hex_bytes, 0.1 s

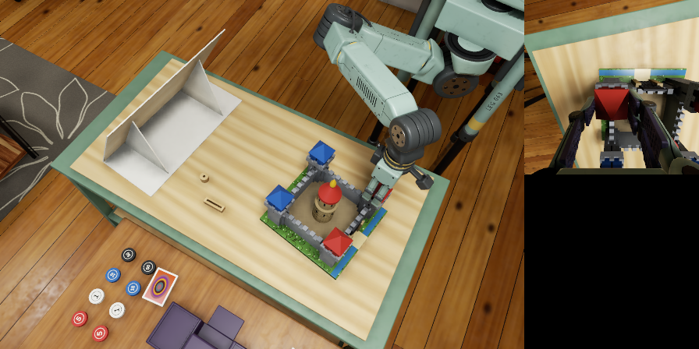R 280 834 412, 0 100 0, -66 0 -76, 48. Base. Camera 985, 0 88 48, 100 0 0

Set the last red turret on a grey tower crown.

8008008077FB7FB8017A5800800800
